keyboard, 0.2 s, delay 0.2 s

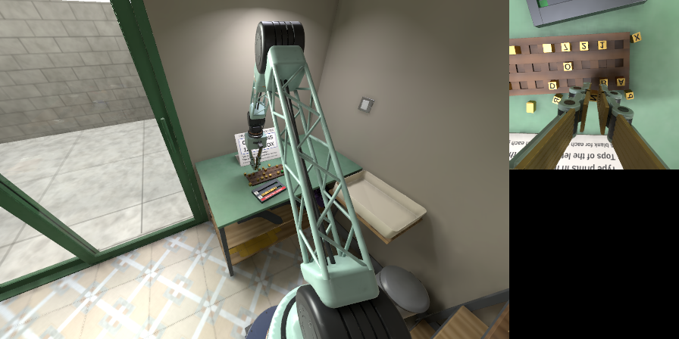R 5 724 907, 0 100 0, -97 0 -26, 13. Base. Camera 804, 0 64 77, 100 0 0

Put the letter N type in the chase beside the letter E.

> d22 r1 s21 q16 x13
